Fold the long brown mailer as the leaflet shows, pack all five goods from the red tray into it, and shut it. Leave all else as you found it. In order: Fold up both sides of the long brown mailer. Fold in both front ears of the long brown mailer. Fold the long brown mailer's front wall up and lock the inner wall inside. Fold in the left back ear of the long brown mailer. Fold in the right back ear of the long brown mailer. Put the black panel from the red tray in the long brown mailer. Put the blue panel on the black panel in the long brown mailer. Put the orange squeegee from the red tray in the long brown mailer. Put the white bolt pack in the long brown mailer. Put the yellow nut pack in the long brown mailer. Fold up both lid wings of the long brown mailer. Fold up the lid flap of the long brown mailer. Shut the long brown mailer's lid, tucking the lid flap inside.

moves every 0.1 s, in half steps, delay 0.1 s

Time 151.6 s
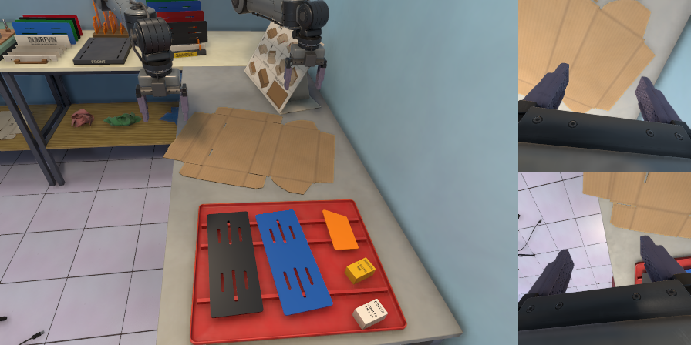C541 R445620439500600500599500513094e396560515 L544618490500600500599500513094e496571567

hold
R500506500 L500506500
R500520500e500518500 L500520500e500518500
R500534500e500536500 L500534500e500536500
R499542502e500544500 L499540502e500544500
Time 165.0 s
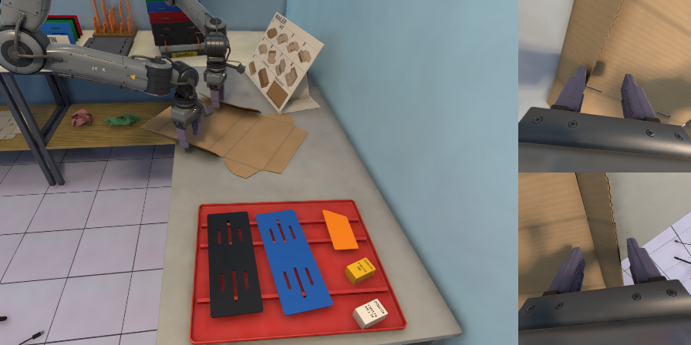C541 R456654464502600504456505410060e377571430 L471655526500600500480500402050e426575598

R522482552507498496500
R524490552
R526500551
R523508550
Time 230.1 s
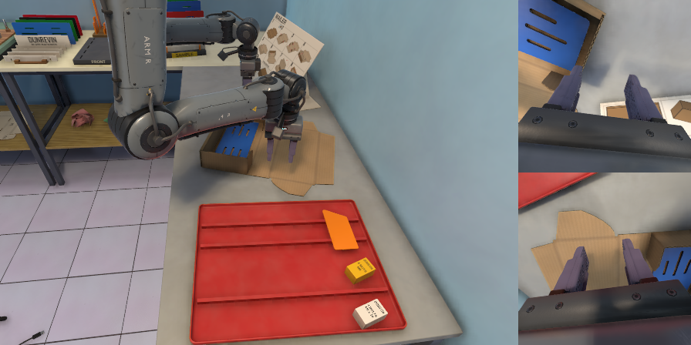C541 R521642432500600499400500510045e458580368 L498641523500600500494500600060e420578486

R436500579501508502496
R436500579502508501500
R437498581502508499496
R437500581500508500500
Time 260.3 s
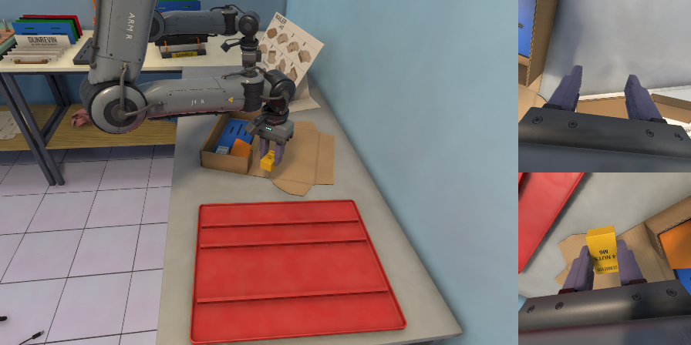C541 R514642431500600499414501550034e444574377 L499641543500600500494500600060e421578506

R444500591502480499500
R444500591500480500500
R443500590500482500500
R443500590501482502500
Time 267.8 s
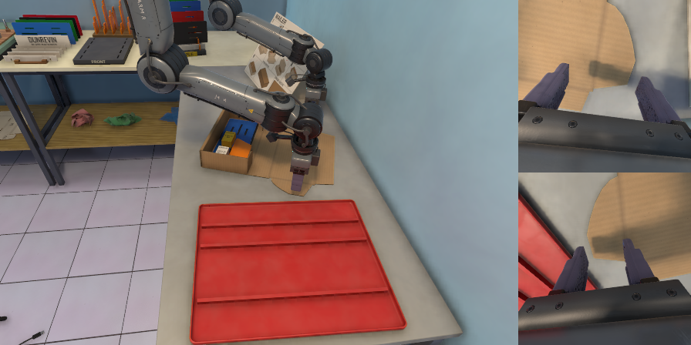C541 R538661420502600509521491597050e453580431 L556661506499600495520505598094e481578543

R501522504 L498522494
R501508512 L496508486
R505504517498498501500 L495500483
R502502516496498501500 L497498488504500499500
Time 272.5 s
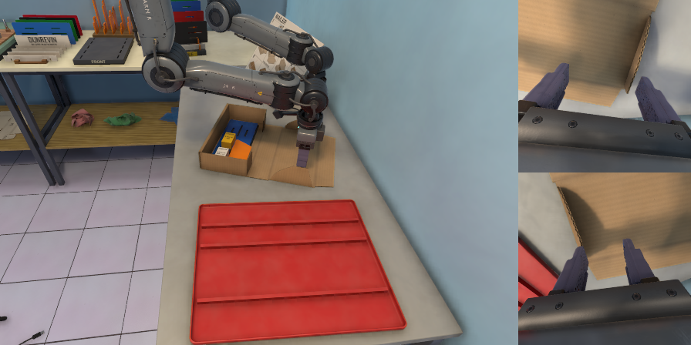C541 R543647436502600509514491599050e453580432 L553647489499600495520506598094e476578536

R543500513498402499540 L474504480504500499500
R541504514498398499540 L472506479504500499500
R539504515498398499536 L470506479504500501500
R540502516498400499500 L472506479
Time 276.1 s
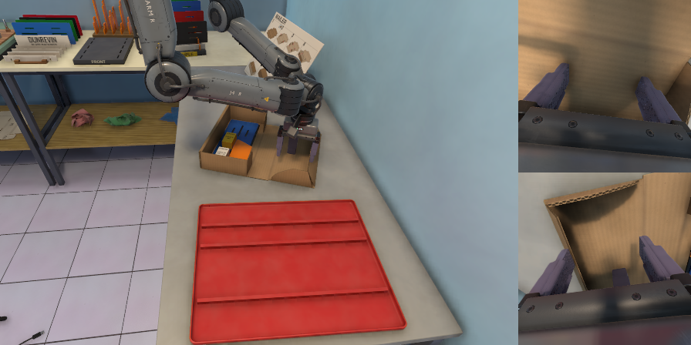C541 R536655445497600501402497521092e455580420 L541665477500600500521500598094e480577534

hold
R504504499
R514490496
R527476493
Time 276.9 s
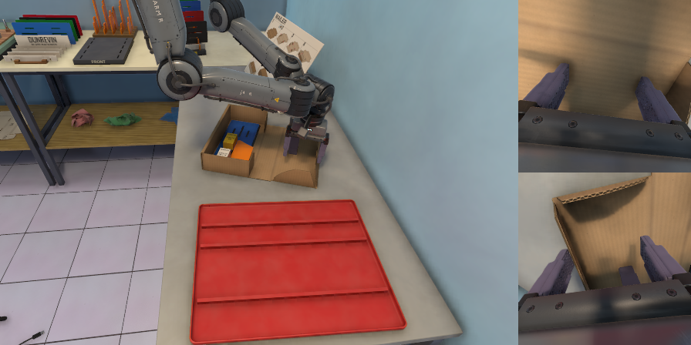C541 R546651443495600501402495521094e464580425 L541665477500600500521500598094e477578536

R524480498500536500500 L450410523499500496500
R535494493498568499500 L448414522498500494500
R539502490496582499500 L435442521498500486500
R535504491498582499500 L421470521497500480500
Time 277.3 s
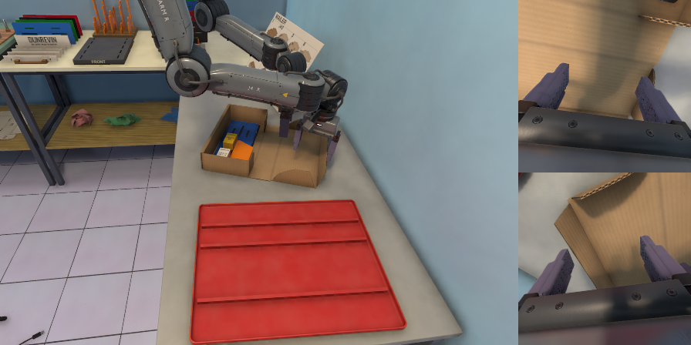C541 R553647441496600502416496554094e469579426 L530647482504600499520500598094e463581549

R530504494498572499500 L416488520494500479500
R528502495498564499500 L423496514494502477500
R527500493498558499500 L431500512494502477500
R523502494498548499500 L440500514495500483500e583466573
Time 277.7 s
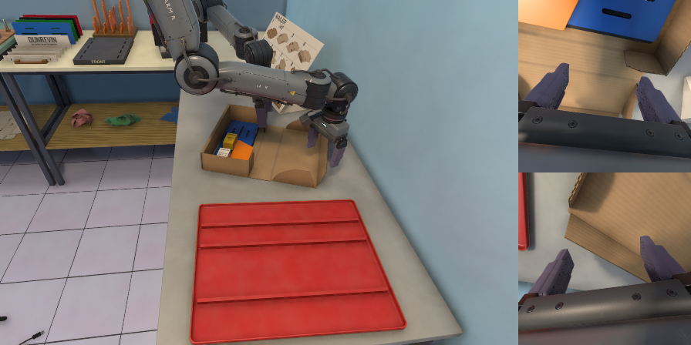C541 R559648440498600502456497590094e473577428 L512645485522598496521500598094e468576573

R519502495498542499500 L445502512496500485500e588468543
R517502495498540499500 L451502509496500485500e589470516
R517502495498540499500 L446502508496500486500e595470491
R519500495498540499500 L447502510496500486500
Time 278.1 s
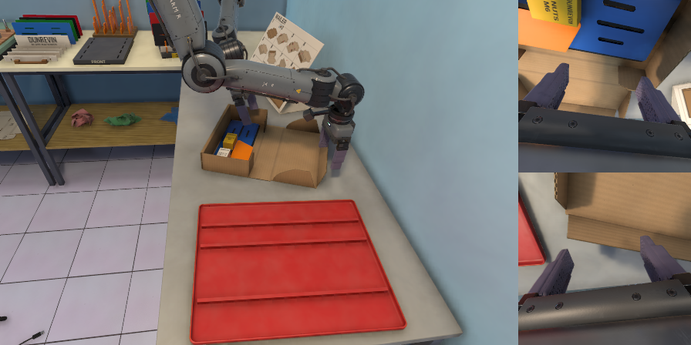C541 R563648439499600501489499599094e476577428 L500645488534594493520500598094e489569577

R519500495499540498500 L447502512496500486500
R517502495499540498500 L445502512498502486500
R514502496498538501500 L447502512498502486500
R510500497498522501500 L458504507499500490500e553472420
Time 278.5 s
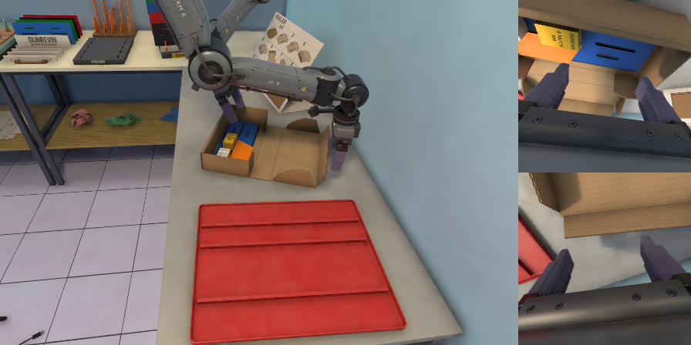C541 R568648438500600500520500598094e480575430 L489645490545589490521500598094e511562558

R504500499500506500500 L470502506500500494500e535474460
L478500510500500494500e521484476
L475500509500500494500e506496476
L474500505499500496500e498502476
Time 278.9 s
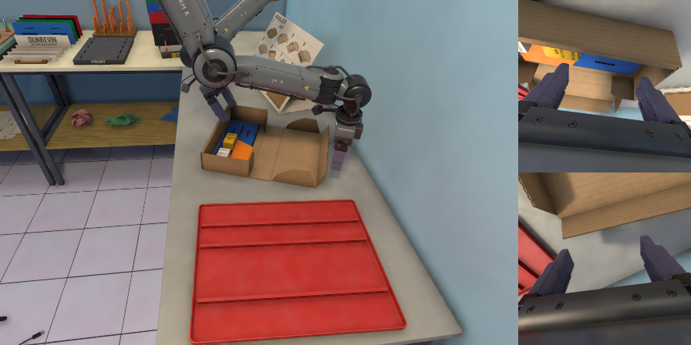C541 R568648438500600500526500596094e480575430 L484645492551585489521500598094e517557549

L474500505499500496500e492506479
L479500506500500494500e489510482
L478500504500500494500e487512483
L478500504498500494500e484514486
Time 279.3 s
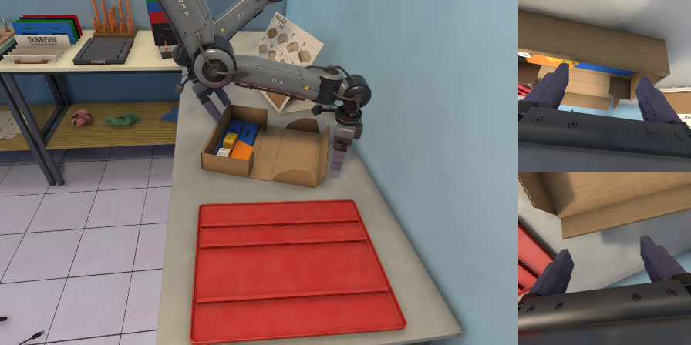C541 R568648438500600500526500597094e480575430 L479645493555583489521500598094e515559544

L482500503498500494500e487512489
Le493506496
L498500501
hold
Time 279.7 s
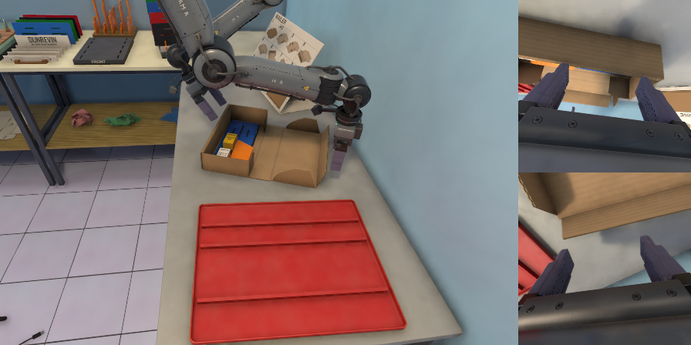C541 R568648438500600500526500597094e480575430 L476645494558581488521500598094e513560543

hold
R499538498 L503512497
R499570496 L507522494
R496566499 L507522494
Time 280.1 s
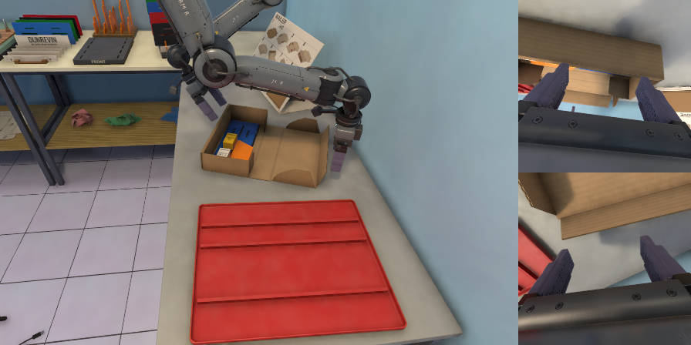C541 R568654438500600500526500597094e483574431 L476647493558581488520500598094e513561542

R492548502 L501520498
R488538503 L500518500
R485534504 L500516500
R470520506 L500518500
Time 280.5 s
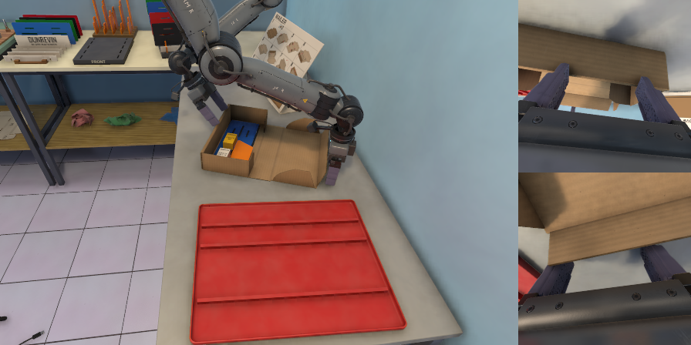C541 R567665438500600500526500597094e484573431 L477649493558580488520500598094e512561540

R460506506
R468502504
R484498502
R492488500497500503500
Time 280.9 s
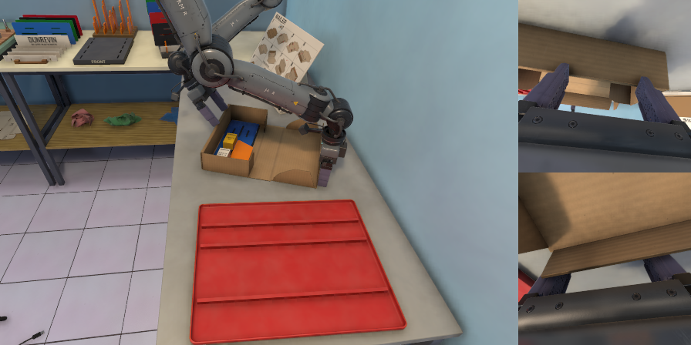C541 R562666439501600500525500597094e478576431 L477650493559580488520500598094e512561540

R492478500491502504500
R490466501483502507500
R485458500473502509500
R480448501468504511500
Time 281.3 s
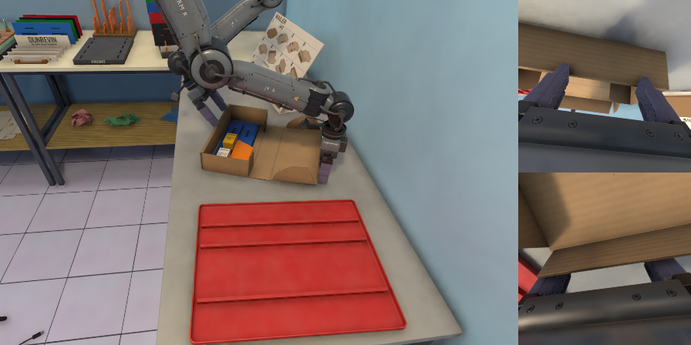C541 R561660439498599490525510596094e479576428 L477650493559580488521500598094e512561540

R471438501466506511500
R462430504468506511500
R452428505470506510500
R446434508479506508500
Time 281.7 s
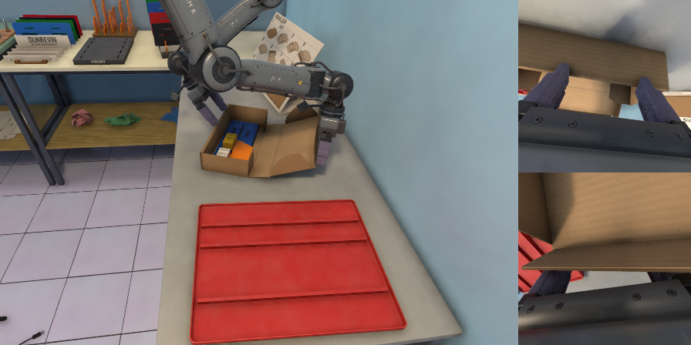C541 R555646439491593466526536590094e483574418 L477650493559580488521500598094e512561540

R442444509489502505500
R432450516503490503500
R421454523516482500500
R414466527526484497500
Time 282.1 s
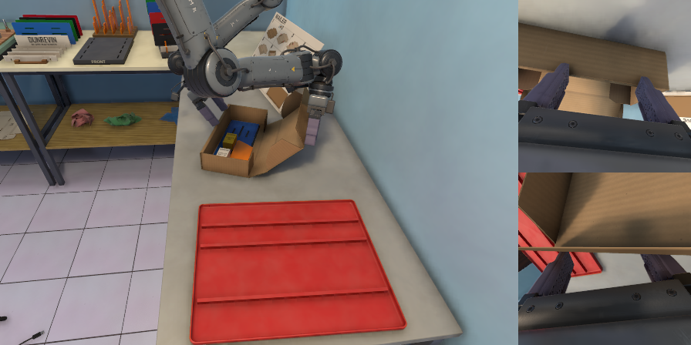C541 R543633442492592461521539590094e476575407 L477650493559580488521500598094e512561540

R414474527530490496500e414514465
R415482529532494496500e411510476
R415490531531498494500e400510489
R427498528530506494500
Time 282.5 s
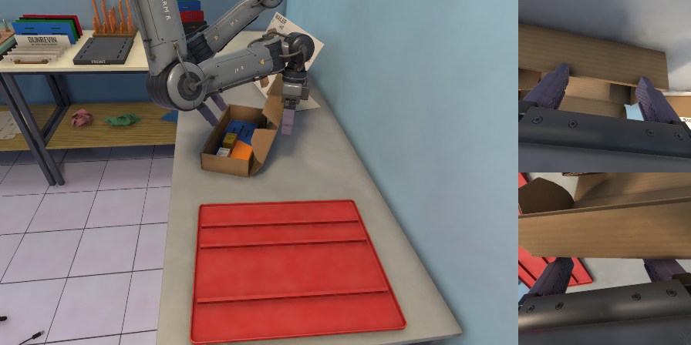C541 R525628448498599484515517597094e455577401 L477650493559580488521500598094e512561540

R446502523528510495500
R472502512518506497500
R490500503
hold
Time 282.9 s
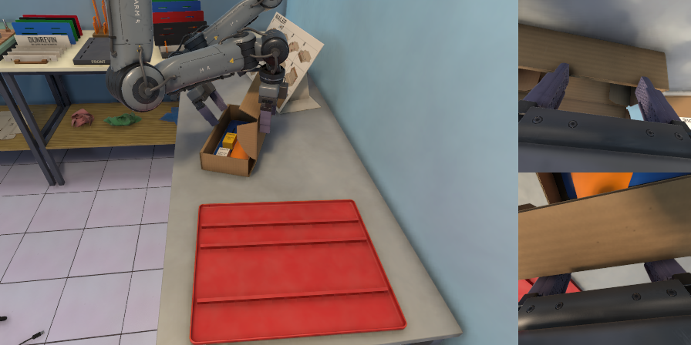C541 R515628452500600501521499598094e442578406 L476650493559580488521500598094e512561540

hold
R498500499
hold
R497500497
hold
R497500497
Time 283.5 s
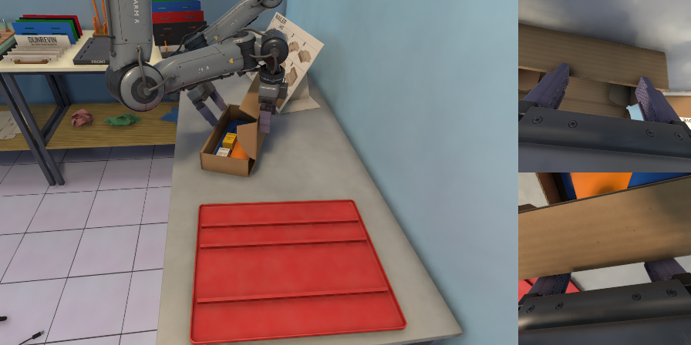C541 R515628452500600500521500598094e442578405 L477650493559580488521500598094e512561540

hold
hold
R470498506500500500500
R443496511
R433500512
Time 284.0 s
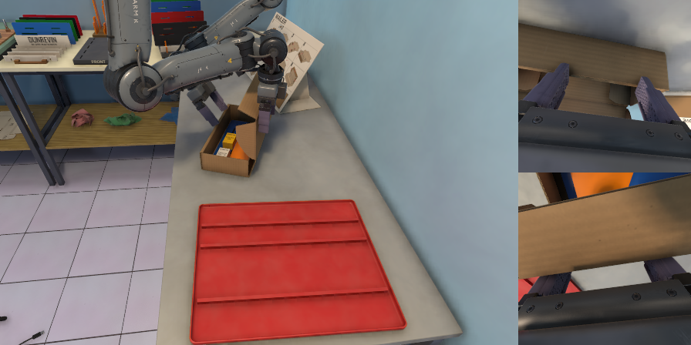C541 R513628453500600500521500598094e441578404 L477650493559580488521500598094e512561540

R437506512
R443518513
R449528511
R456532507
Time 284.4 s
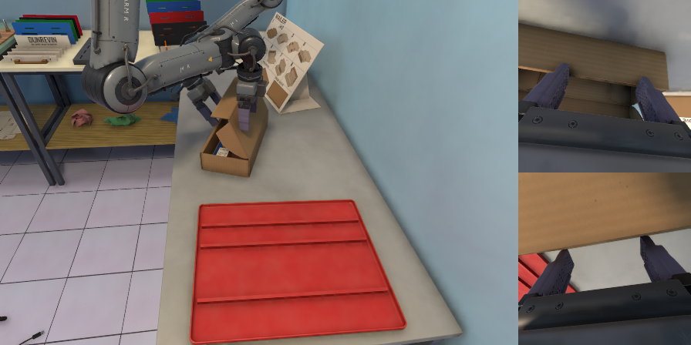C541 R498630456500600500521500598094e433574397 L477650493559580488521500598094e512561540

R466532505
R474530505
R482524503
R490514501
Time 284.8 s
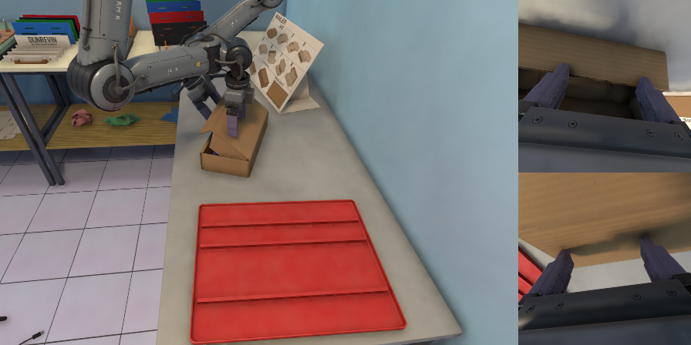C541 R492636457500600500521500598094e428574398 L477650493559580488521500598094e512561540

hold
hold
R498502499 L500516500506500521500
R499498498 L500516500510500537500
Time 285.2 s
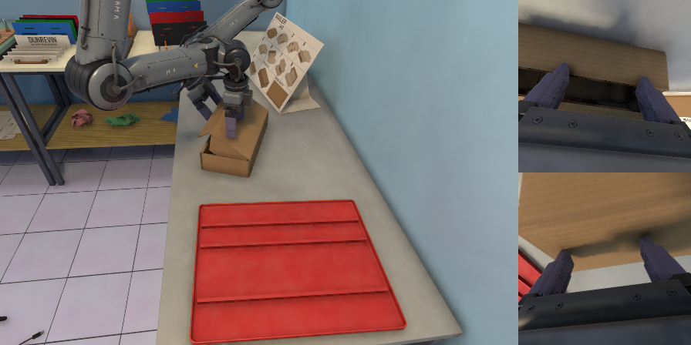C541 R492637457500600500521500598094e428574398 L477650493558581488521500598094e512561543

R501496498 L502514499509500541500
R503494497 L501514498509500541500e449522619
R501496498 L501514498508498539500e419532608
R501496498 L501514498507498535500e400538584
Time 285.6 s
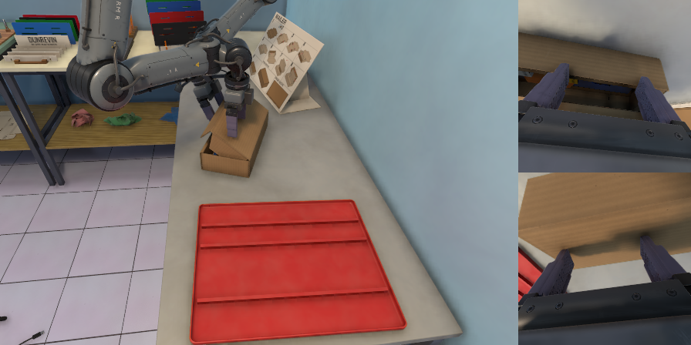C541 R493635457500600500521500598093e429574397 L476650493532594493521500598094e502566568

R501496498 L503514495507498533500e388540554
L503514495507498533500e381540521
L501516498506498530500e393536493
R494508500 L503516497506498521500e428526480
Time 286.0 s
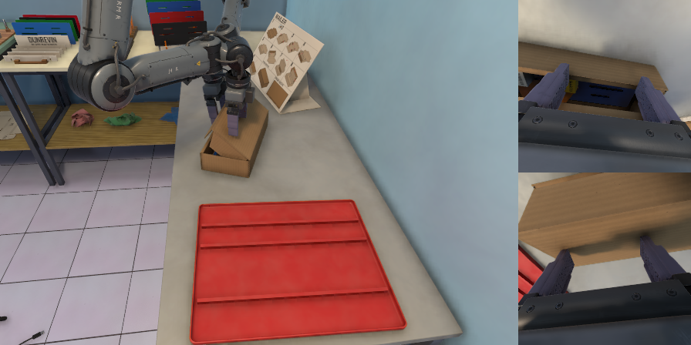C541 R493634457500600500521500598093e430574397 L477649493508600498521500598094e475574574

R488516501 L502516499504498514500e466514480
R484526502 Le498504492
R484530502
R484530502
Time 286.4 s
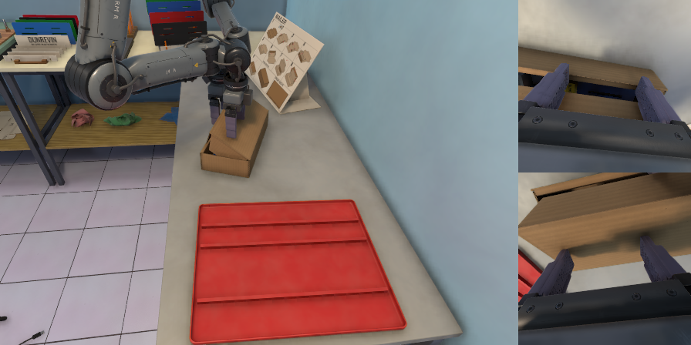C541 R491638457500600500521500598094e426573399 L477649493500600500522500598094e468577571

R488526501
R494516500
hold
hold
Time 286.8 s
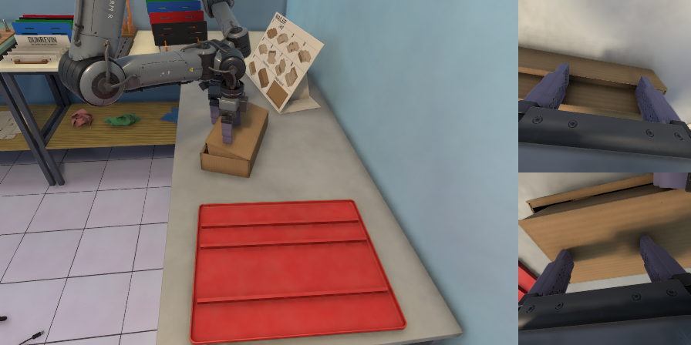C541 R489642458500600500521500598094e424573402 L476649493500600500522500598093e468577571

hold
hold
R501500498
R503500497
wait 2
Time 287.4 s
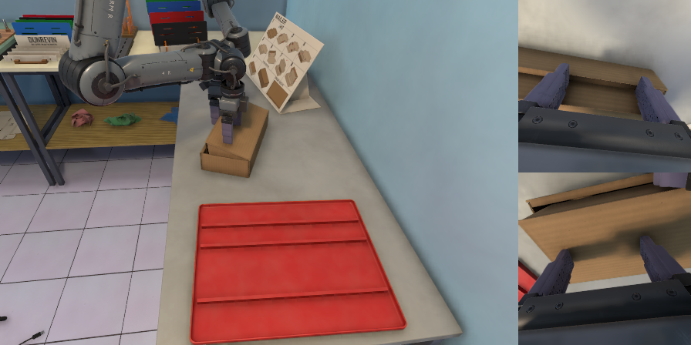C541 R489642458500600500521500598094e424573402 L476649493500600500521500598093e468577571

R498508499 L500504500499498496500
R496518499 L496490501497498490500
R496524499 L498472499
R496528501 L501460504500500500500
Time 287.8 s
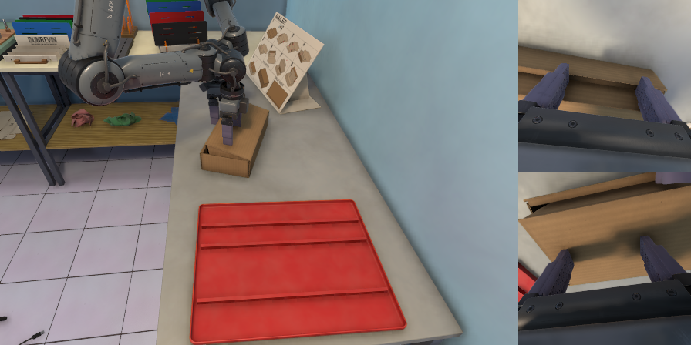C541 R489645457500600500521500598094e421574405 L476648493505600499521500598094e468576573

R496526499 L513458534499500504500e363500499
R498522499 L532456572501500504500e342484511
R499512504 L540456597e341470494
L543456594502500501500e352466463
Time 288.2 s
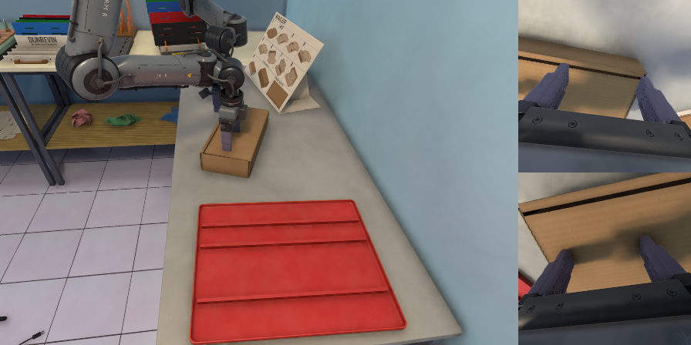C541 R488649457500600500521500598094e419573408 L480638503501600499521501598094e434574571

R502502499 L546456589e369464421
L539458587502500501500
L524474558
L508490523
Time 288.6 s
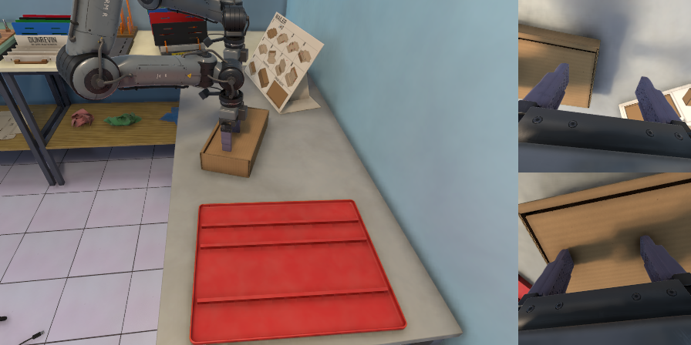C541 R488649458500600500521500598094e419573408 L488629522499600499521501598094e412567549

hold
hold
hold
hold
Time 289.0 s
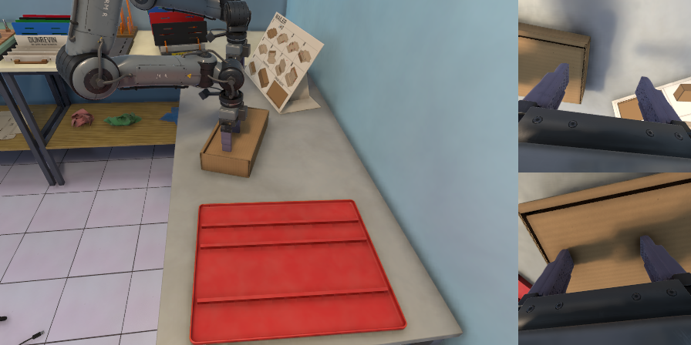C541 R488649457500600500521500598094e419573408 L489628524500600500521500598094e412567550

R500496500
R500488500
R499472498
R496458491
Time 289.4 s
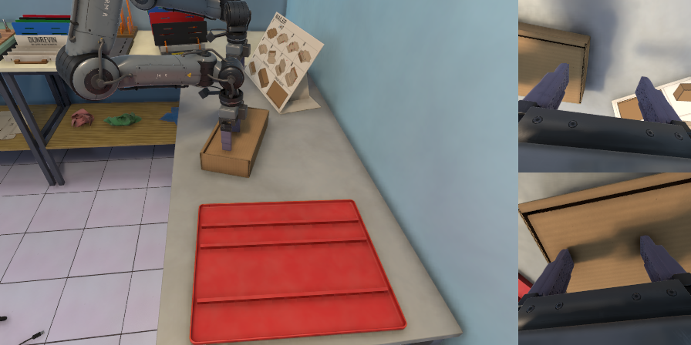C541 R488647457500600500521500598094e421573405 L489628524500600500521500598094e412567550

R486458471
R473464453
R464468443
R465470439
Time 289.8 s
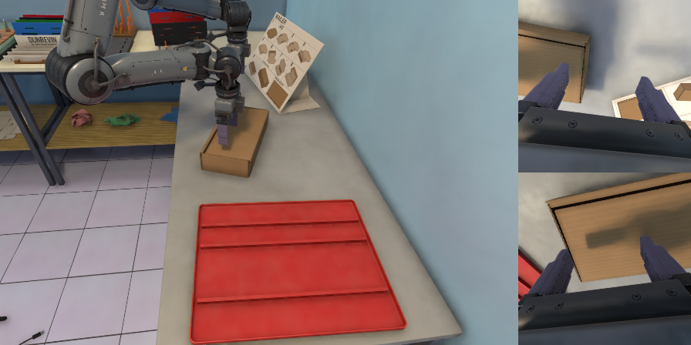C541 R484638450500600500520500598094e415568396 L489628523500600500521500598094e412567550

R467472438
R465472439
R465470439
R468472442
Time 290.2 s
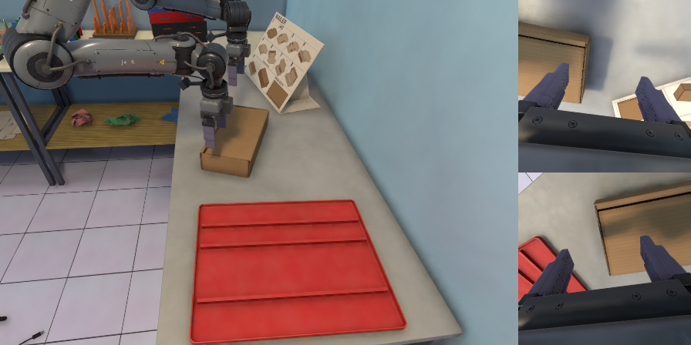C541 R477631436500600501521499598094e398558399 L489628523500600500521500598094e412567550

R480486464
R493498487
hold
hold
